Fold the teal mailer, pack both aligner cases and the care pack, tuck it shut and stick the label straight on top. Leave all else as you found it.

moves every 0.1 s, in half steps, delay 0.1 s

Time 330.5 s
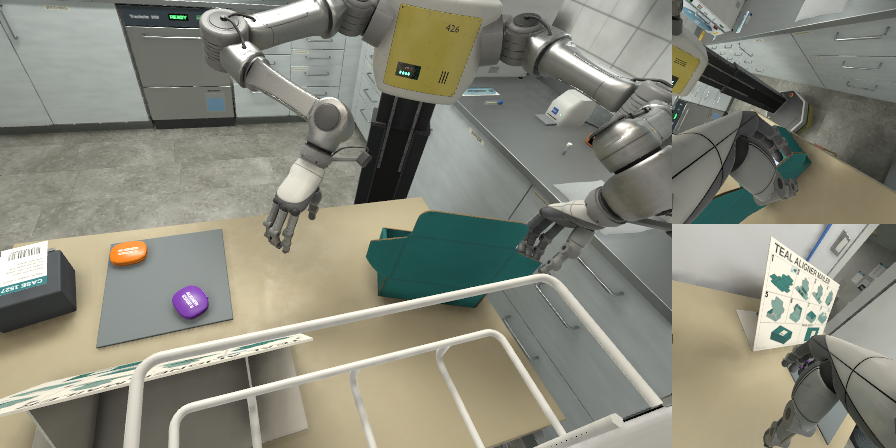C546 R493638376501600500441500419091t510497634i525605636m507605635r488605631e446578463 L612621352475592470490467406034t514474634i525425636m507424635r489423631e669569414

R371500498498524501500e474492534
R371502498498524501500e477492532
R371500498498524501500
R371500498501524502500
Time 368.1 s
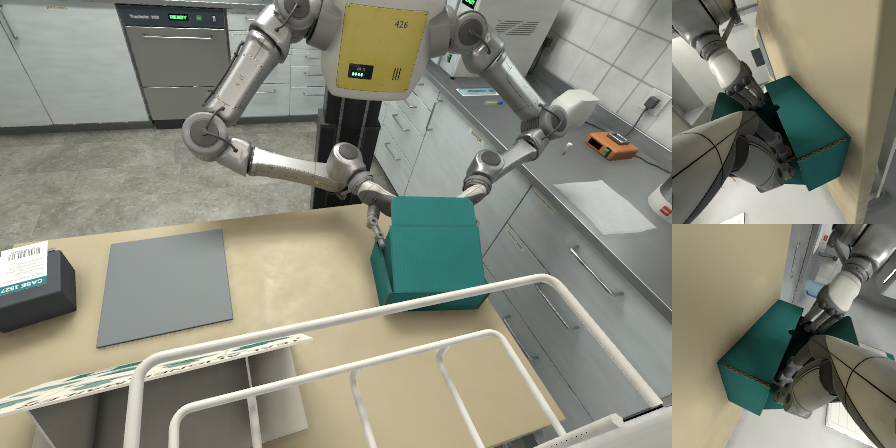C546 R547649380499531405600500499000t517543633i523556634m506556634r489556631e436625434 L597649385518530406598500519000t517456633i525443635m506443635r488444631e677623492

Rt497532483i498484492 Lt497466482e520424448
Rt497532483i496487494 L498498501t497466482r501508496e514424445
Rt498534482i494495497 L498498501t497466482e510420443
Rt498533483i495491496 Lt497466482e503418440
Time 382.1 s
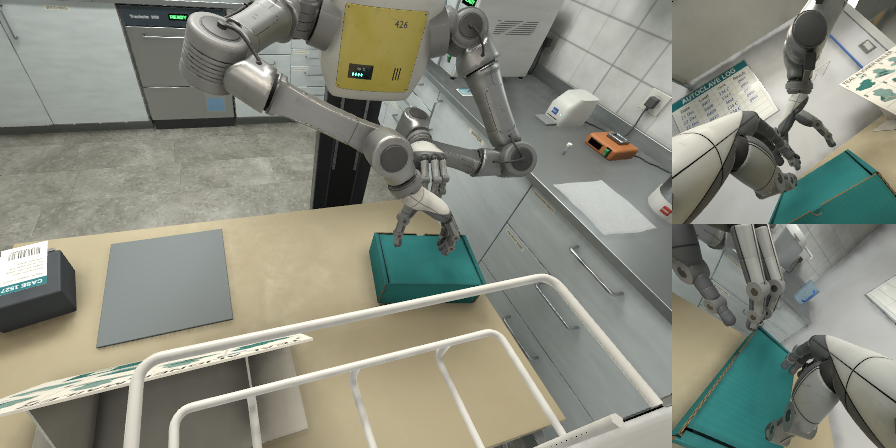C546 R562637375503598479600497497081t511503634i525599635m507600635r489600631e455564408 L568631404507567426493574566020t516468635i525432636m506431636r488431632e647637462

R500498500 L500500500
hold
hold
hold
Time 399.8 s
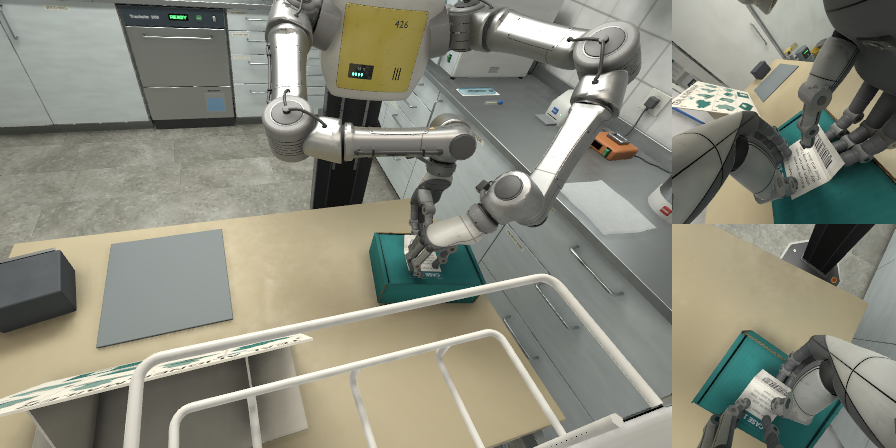C546 R568645386504558418498582558021t515532634i525569635m506569635r489569631e488597408 L569649369500600493599501513029t515472634i525427635m506426636r488426632e640552428

hold
Li501496501
hold
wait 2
R496498509
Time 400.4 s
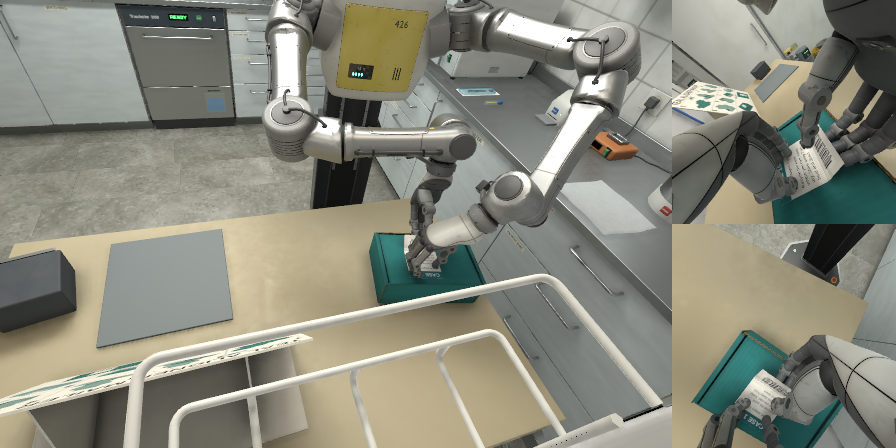C546 R568645386504558418498582558021t515532634i525569635m506569635r489569631e488597408 L569649369500600493599501513029t515472634i525427635m506426636r488426632e640552428

R495498519
R497500525
R497500525
R496500524
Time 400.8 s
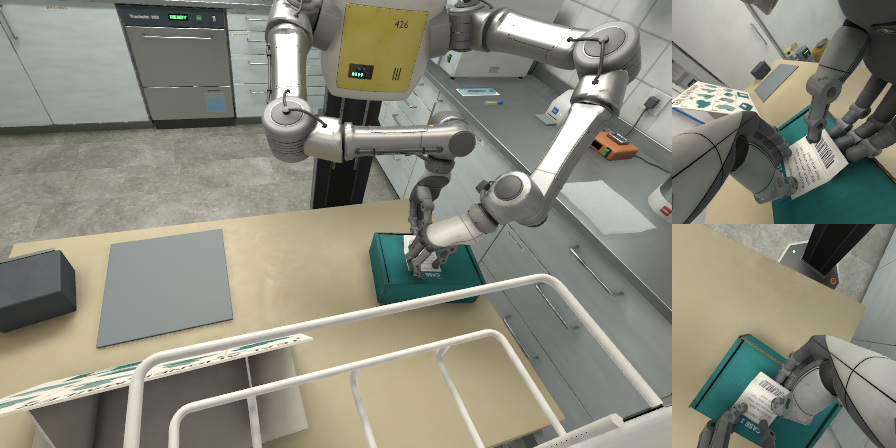C546 R568645389504558418498582558021t515532634i525569635m506569635r489569631e488598408 L569649369500600493599501513029t515472634i525427635m506426636r488426632e640552428

R495496526t500498500i500502500m500502500r500502500
R484482543t499495500i500505500m500506500r500506500 Lt500499500
R468464556t499492500i500509500m500509500r500509500e483472491 L498510504
R446454542t498490500i500510500m500510500r500511500e461452486 L498492504
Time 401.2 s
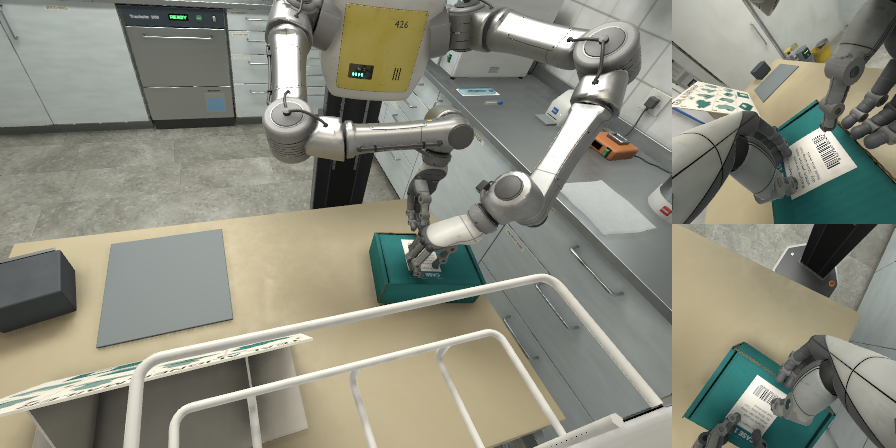C546 R567644396504558418498582557025t515530634i525571635m506571635r489572631e487598408 L569649369500600493599501513029t515472634i525427635m506426636r488426632e640552428

R427452518t498489500i500511500m500511500r500511500e439434483 L497474507
R416454499t498490500i500510500m500510500r500509500e423432488 L496468524i500499500
R414454493m500506500r500506500 L496480544t500501500i499502499
R415454490i500503500 L497502549i499503499
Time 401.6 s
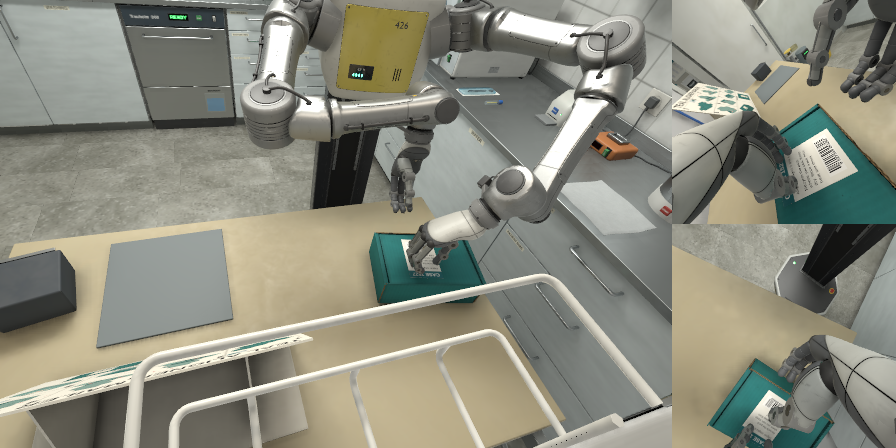C546 R554635401504557418498582557051t513518634i525584635m506585635r489585632e476586405 L568646370500600493599500513030t515471634i526423636m506426636r488426632e640548429

R417456489 L498520539
R425460487 L498524520
R433466486 L499518505
R448474491 L498514501
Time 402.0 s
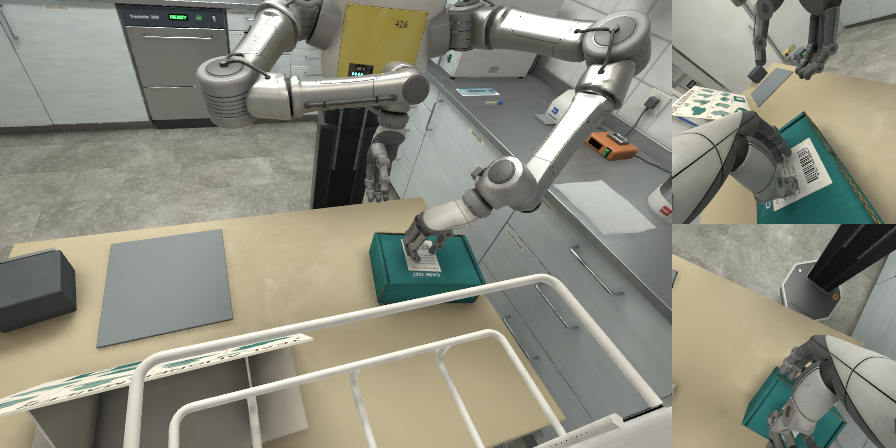C546 R537626399504558418498582558056t513515634i525587635m506587635r489588632e459579407 L568649378501600493599500513030t515472634i525426635m506426636r488426632e643548430

R460480496
R478488499 L502488503
L501470506
L499468522
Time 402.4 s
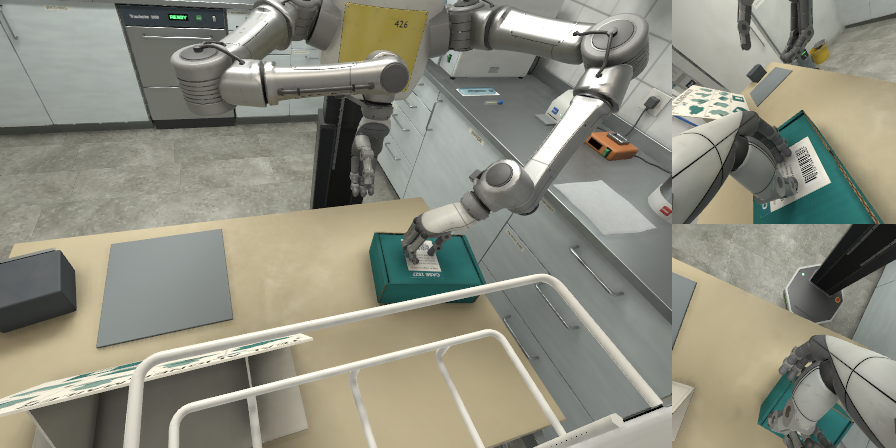C546 R529622397504558418498582558056t513515634i525587635m506587635r489588632e450576410 L568649378501600493599500513030t515472634i525426635m506426636r488426632e643548430

L496482540
L498506543
L499520533
L500524519
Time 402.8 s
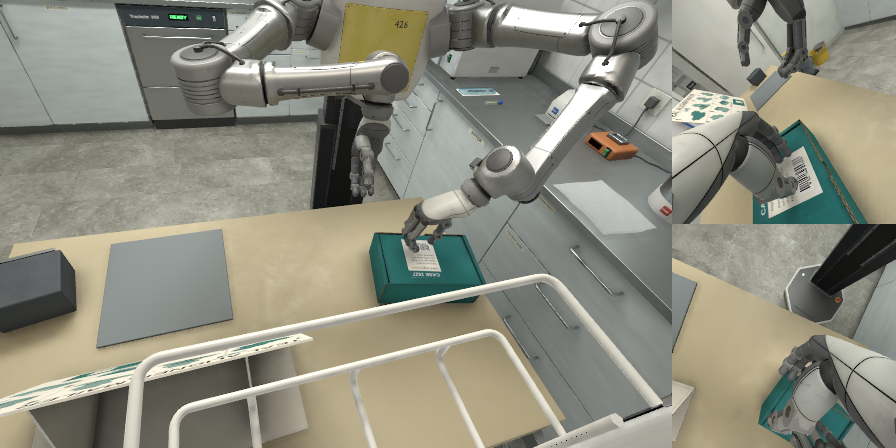C546 R529622397504558418498582558056t513515634i525587635m506587635r489588632e450576409 L567646384501600493599500513030t515472634i525426635m506426636r488426632e645544433

L499518505
L499514503
L499512503
hold
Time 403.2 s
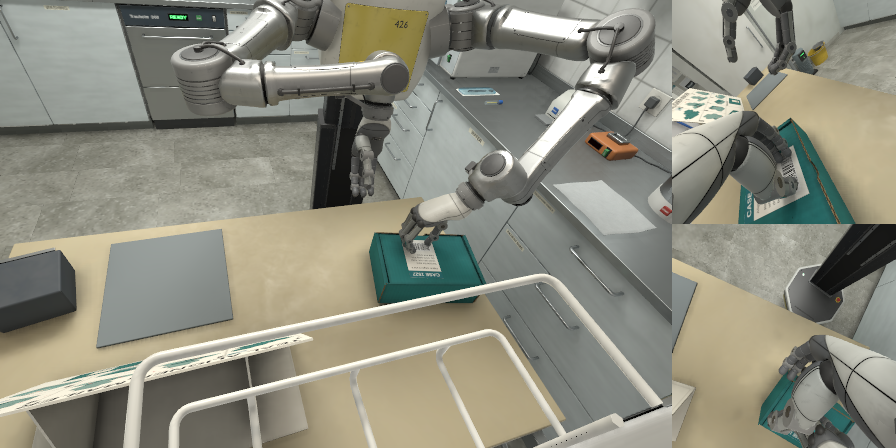C546 R529622397504558418498582558056t513515634i525587635m506587635r489588632e450576409 L567650386500600493599500513030t515472634i525427635m506426636r488426632e646547432

R499500503
hold
hold
hold
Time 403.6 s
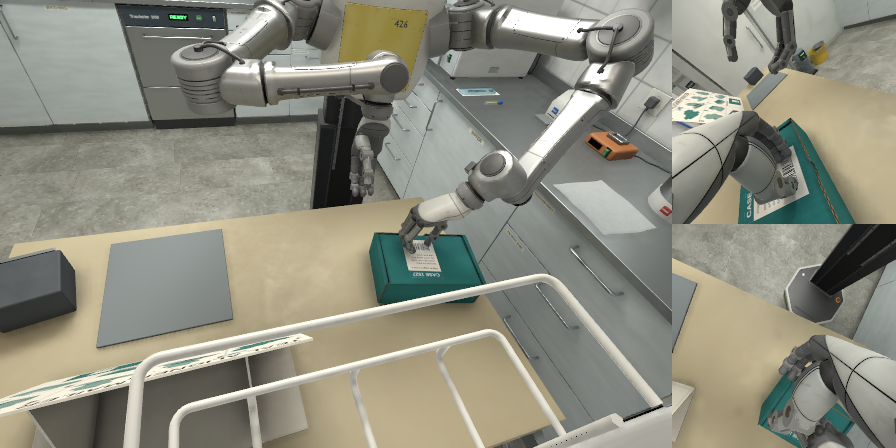C546 R529622397504558418498582558056t513515634i525587635m506587635r489588632e450576409 L567650386501600493599500513030t515472634i524427635m506427636r488426632e646547432

Li501500501
hold
R501498502
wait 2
Li501498500
Lt500499500
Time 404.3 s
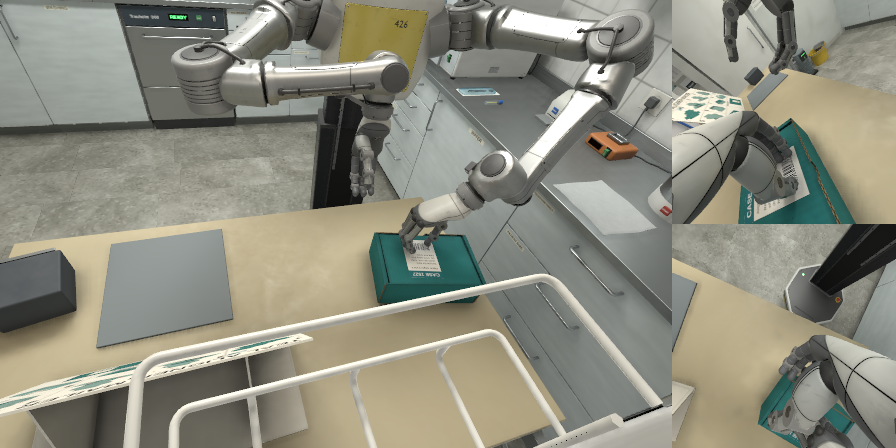C546 R529622397504558418498582558056t513515634i525587635m506587635r489588632e450576409 L567650385500600493599501513029t515472634i525427635m506427636r488426632e646548432

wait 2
Li500499501
hold
Lt500500501i500498501m500499500r500499499
L500492504t499504500i500493500m500496499r500495500
L503470505t499509500i500488500m500492499r500492500
L515440505t498512500i500488500m500490500r501490500
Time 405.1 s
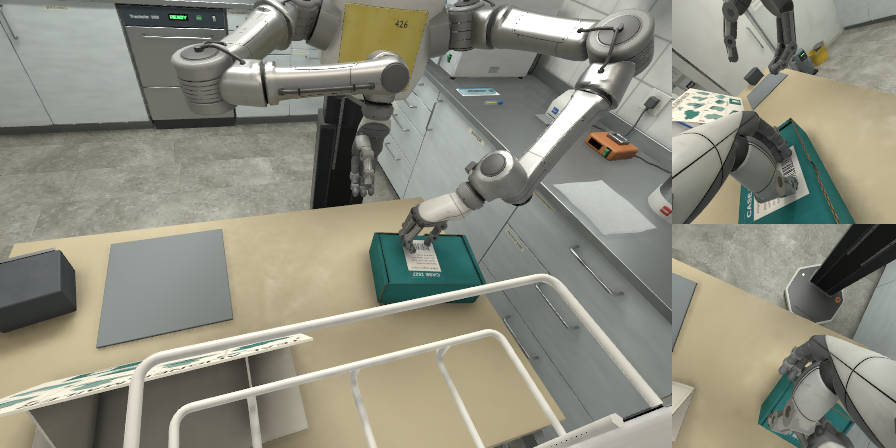C546 R529622397504558418498582558056t513515634i525587635m506587635r489588632e450576409 L567650386500600493599500513031t515473635i525425636m506425635r488425631e646547432

L532418511t498510500i500491500m500490501r501490500
L555418518i500496500
L574432523m500497500r500497500
L589448524
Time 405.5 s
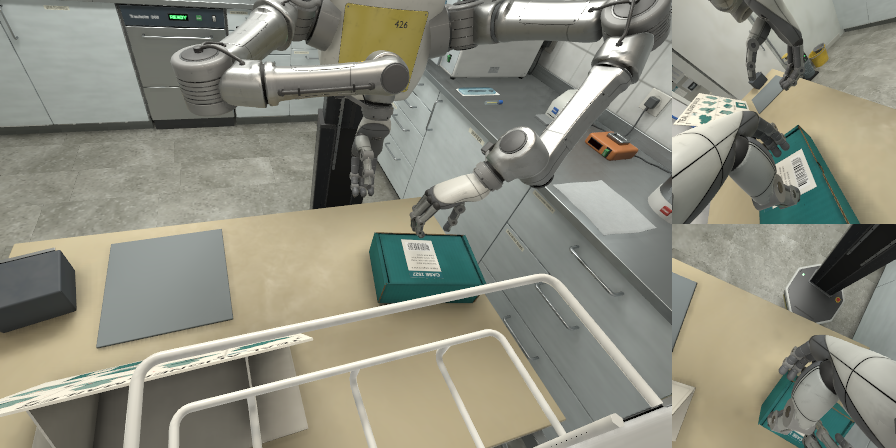C546 R529622397504558418498582558056t513515634i525587635m506587635r489588632e450576409 L574635387500600493599501513056t513485634i525412636m506414636r489413632e651536440

L591454523e559486563
L591456523e565504566
L592458524e566516568
L594458525e559512567
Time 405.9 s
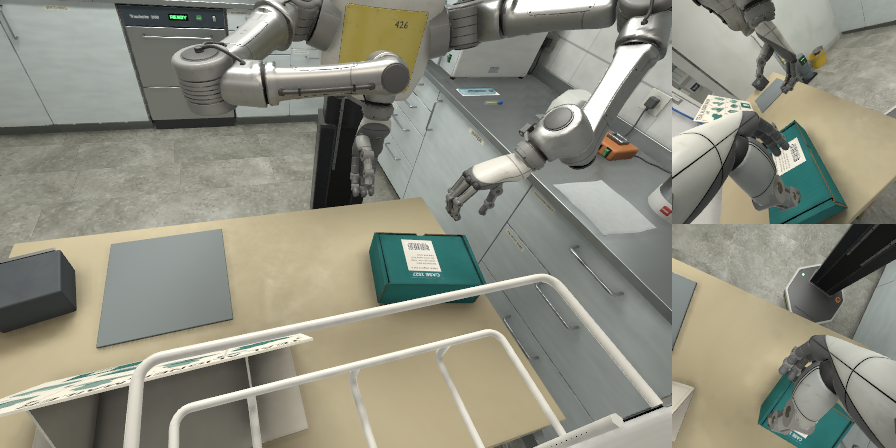C546 R529622397504558418498582558056t513515634i525587635m506587635r489588632e450576409 L592625392500600492599501513057t513486634i525412636m506413635r489412631e664532454

L593458526e549508566
L584460524e541510560
L575464520e533510550
L560470515e522506536
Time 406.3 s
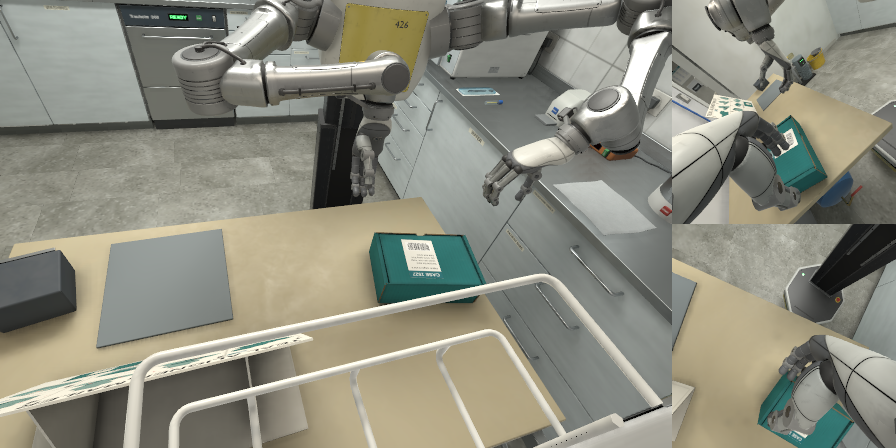C546 R529622397504558418498582558056t513515634i525587635m506587635r489588632e450576409 L611617397500600492599501513057t513486634i525412636m506413635r489412631e676534469

L545478513e513500525
L526486508
L509492504
hold
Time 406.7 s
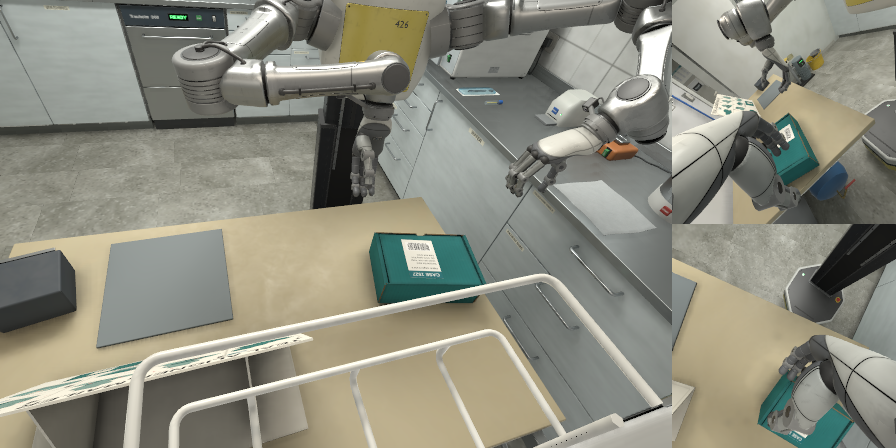C546 R529622397504558418498582558056t513515634i525587635m506587635r489588632e450576409 L621612399500600493599501513057t513486634i525412636m506413635r489412631e680534477

hold
hold
hold
L495498503
hold
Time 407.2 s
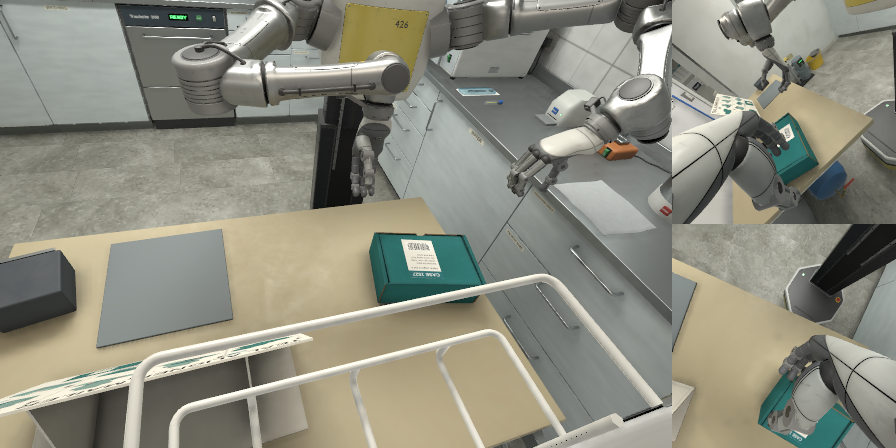C546 R529622397504558418498582558056t513515634i525587635m506587635r489588632e450576409 L622612399500600493599500513057t513486634i525412636m506413635r489412631e679534477

hold
hold
hold
hold
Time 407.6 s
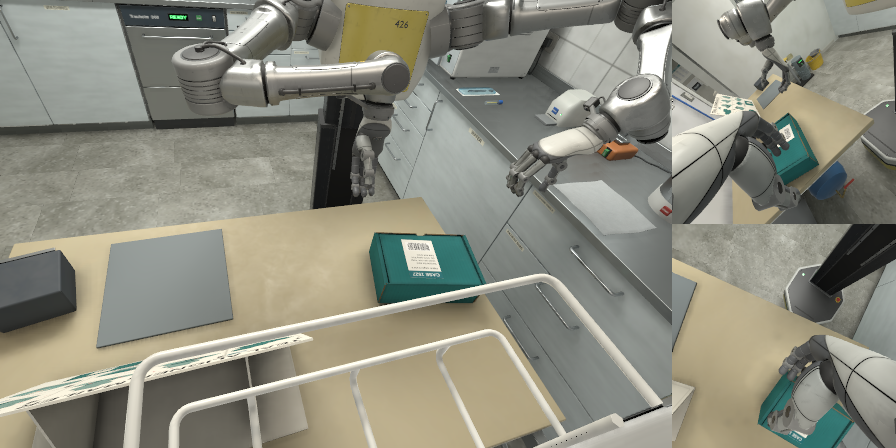C546 R529622397504558418498582558056t513515634i525587635m506587635r489588632e450576409 L621612399500600493599500513057t513486634i525412636m506413635r489412631e679534476

hold
hold
hold
hold
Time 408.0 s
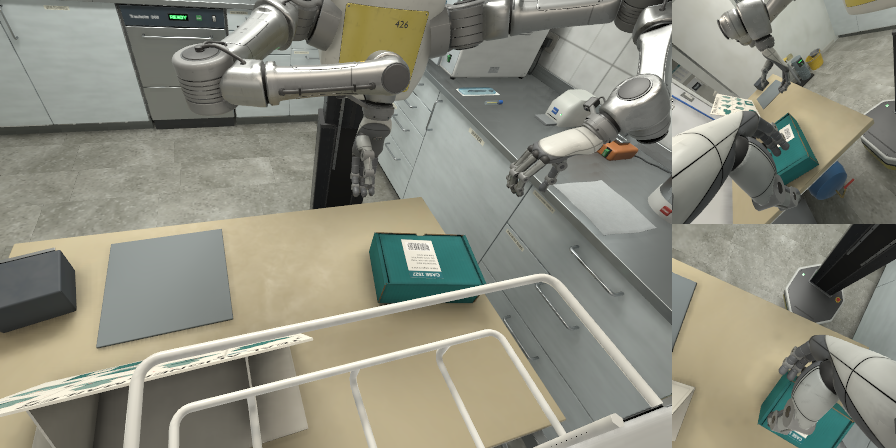C546 R529622397504558418498582558056t513515634i525587635m506587635r489588632e450576409 L621612399500600493599500513057t513486634i525412636m506413635r489412631e679534476

hold
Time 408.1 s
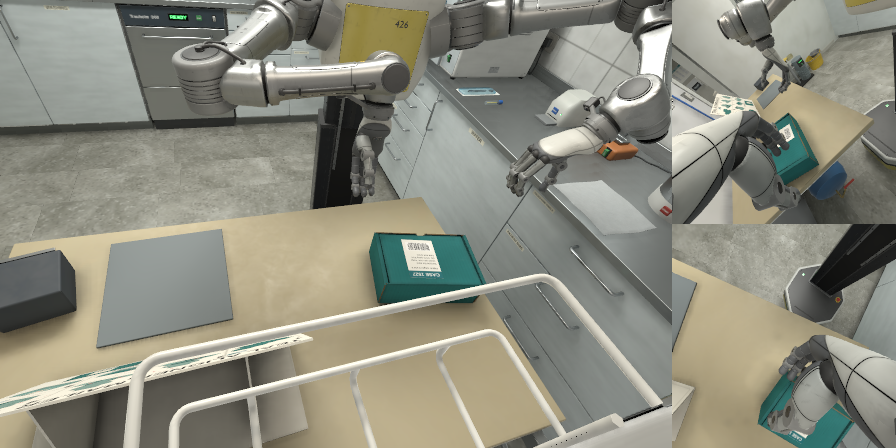C546 R529622397504558418498582558056t513515634i525587635m506587635r489588632e450576409 L621612399500600493599500513057t513486634i525412636m506413635r489412631e679534476

hold
hold
hold
hold
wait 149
done
